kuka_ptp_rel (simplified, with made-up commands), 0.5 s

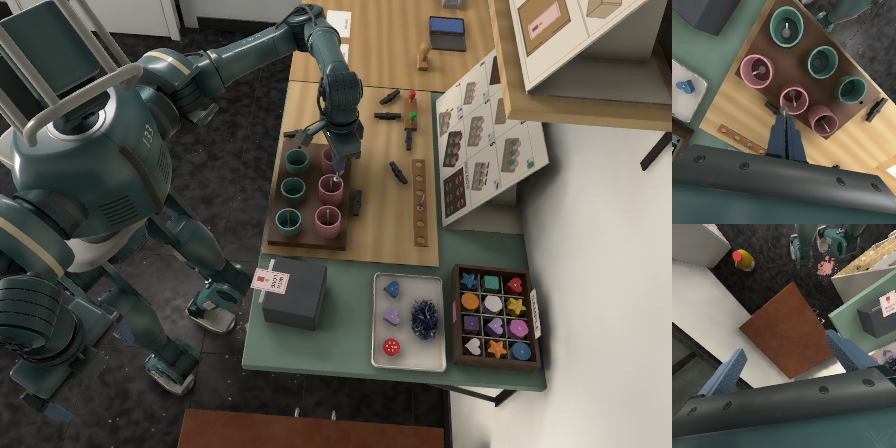R joints -8 132 34 99 -45 101 -151, 356 -322 317, 0 0 -100, 0 100 0, 110. L joints 107 58 -85 108 -76 105 -79, 418 270 172, 1 0 -100, -76 65 -1, 1. Torso joints 369. Base. Camera 719 -362 1031, -23 49 -84, 88 48 4

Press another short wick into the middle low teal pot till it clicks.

R: PTP_REL {A1 -0.03, A2 -0.09, A3 -0.06, A4 0.19, A5 -0.09, A6 -0.16, A7 0.07}
L: PTP_REL {A1 -0.48, A2 6.85, A3 -0.11, A4 21.22, A5 3.17, A6 -4.68, A7 13.96}
L: GRIP(0.2)
SET_torso({t1 1.2})
